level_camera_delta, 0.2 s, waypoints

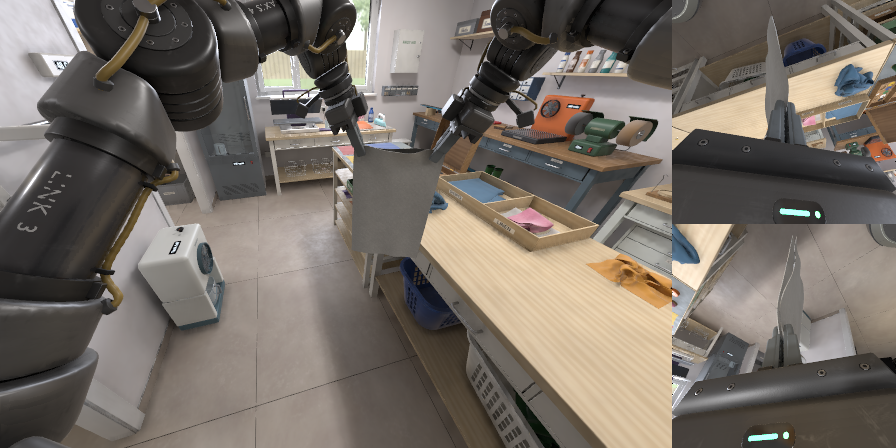R 223 158 499, -31 90 31, -22 25 -94, 3. L 59 158 538, 42 90 13, 22 -24 94, 3. Base. Camera 1450, 0 57 82, 100 0 0

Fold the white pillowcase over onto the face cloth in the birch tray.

R501499499500500500497 L501500499500500500498 B500500548
